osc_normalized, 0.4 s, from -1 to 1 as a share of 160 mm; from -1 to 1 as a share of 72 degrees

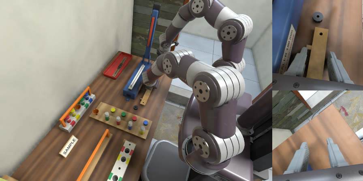R 387 -409 83, -2 -40 -92, -94 33 -12, 42. L 386 -212 21, 6 -58 -81, -100 -10 0, 47. Base. Camera 208 466 730, 26 -61 -75, -88 -46 8

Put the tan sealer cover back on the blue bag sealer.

[0.000, 0.000, 0.000, 0.000, 0.000, 0.000, 0.11, -0.001, -0.001, -0.001, 0.001, 0.001, -0.001, 0.56, 0.000, 0.000, 0.000]
